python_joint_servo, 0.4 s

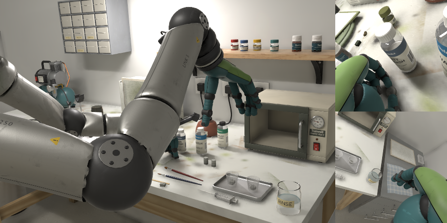R joints 71 16 -52 89 48 -88 29, 620 0 321, 0 0 -100, 90 45 0, 96, tips 15 -12 123, 21 106 124, 4 106 125, -13 107 122, -28 104 102. L joints 35 31 -17 54 -3 -83 100, 588 558 -2, 13 3 -99, 16 -99 -1, 5, tips 18 -32 106, 18 -60 108, 6 -43 68, -10 -40 60, -21 -40 54. Camera 385 -725 548, 14 95 -27, 98 -16 -6
right.servo_j([1.233, 0.274, -0.915, 1.551, 0.835, -1.537, 0.512])
right.gripper.move(0.096)
right.move_thumb(0.015, -0.012, 0.123)
right.move_index(0.021, 0.106, 0.124)
right.move_middle(0.004, 0.106, 0.125)
right.move_ring(-0.013, 0.107, 0.122)
right.move_little(-0.028, 0.104, 0.102)
left.servo_j([0.613, 0.548, -0.299, 0.950, -0.054, -1.456, 1.741])
left.gripper.move(0.005)
left.move_thumb(0.018, -0.032, 0.106)
left.move_index(0.018, -0.060, 0.108)
left.move_middle(0.006, -0.043, 0.068)
left.move_ring(-0.010, -0.040, 0.060)
left.move_little(-0.021, -0.040, 0.054)

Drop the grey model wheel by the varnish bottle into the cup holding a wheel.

left.servo_j([0.612, 0.563, -0.288, 1.004, -0.047, -1.505, 1.721])
left.gripper.move(0.000)
left.move_thumb(0.018, -0.034, 0.105)
left.move_index(0.019, -0.055, 0.106)
left.move_middle(0.006, -0.043, 0.065)
left.move_ring(-0.010, -0.040, 0.059)
left.move_little(-0.021, -0.041, 0.052)
